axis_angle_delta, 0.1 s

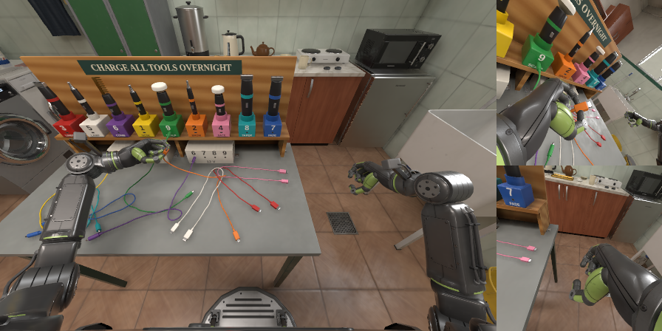R 448 -338 114, 17 42 -89, 96 -28 5, 17, tips 17 25 107, 17 69 107, 6 44 74, -10 40 66, -21 39 60. L 509 265 191, -14 -98 -17, -99 14 0, 6, tips 18 -32 107, 18 -60 109, 7 -46 61, -10 -43 56, -22 -42 50. Base. Head 0 46. Camera 102 0 556, 69 0 -72, 0 -100 0

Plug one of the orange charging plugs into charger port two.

right position: 0.0 0.0 0.0; gripper: 1.7; thumb: 0.0 0.0 0.0; index: 0.0 0.0 0.0; middle: 0.0 0.0 -0.1; ring: 0.0 0.0 0.0; little: 0.0 0.0 -0.1
left position: 0.3 3.2 -0.5; rotation: 0.16 -0.05 0.99 9.1; gripper: 0.0; thumb: 0.0 -1.0 -0.6; index: 0.2 1.3 -0.8; middle: 0.0 0.0 0.0; ring: 0.0 0.0 0.0; little: 0.1 0.1 0.0
base: 0.0 0.0 0.0
head: -0.1 -0.1
